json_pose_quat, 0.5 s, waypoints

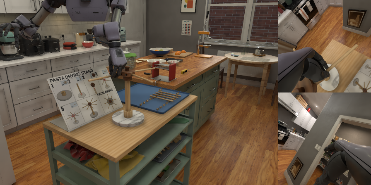R 470 -345 450, 62 9 -78, 79 -9 61, 96, tips 15 -12 123, 26 105 124, 5 106 125, -16 106 122, -40 102 103. L 598 216 293, -33 -27 -91, -75 -52 42, 4, tips 15 -39 125, 21 -58 125, 5 -57 126, -12 -43 56, -28 -40 51. Base. Camera 1696 351 592, -94 0 -34, 0 100 0
{"right": {"position": [0.470, -0.345, 0.450], "rotation": [0.189, 0.685, 0.649, 0.272], "gripper": 0.096, "thumb": [0.015, -0.012, 0.123], "index": [0.026, 0.105, 0.124], "middle": [0.005, 0.106, 0.125], "ring": [-0.016, 0.106, 0.122], "little": [-0.040, 0.102, 0.103]}, "left": {"position": [0.598, 0.216, 0.293], "rotation": [0.197, 0.867, -0.449, -0.086], "gripper": 0.004, "thumb": [0.015, -0.039, 0.125], "index": [0.021, -0.058, 0.125], "middle": [0.005, -0.057, 0.126], "ring": [-0.012, -0.043, 0.056], "little": [-0.028, -0.040, 0.051]}, "base": [0.000, 0.000, 0.000]}

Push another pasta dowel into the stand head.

{"left": {"position": [0.592, 0.224, 0.293], "rotation": [0.198, 0.867, -0.449, -0.086], "gripper": 0.000, "thumb": [0.018, -0.057, 0.119], "index": [0.020, -0.049, 0.121], "middle": [0.005, -0.045, 0.120], "little": [-0.027, -0.040, 0.051]}}
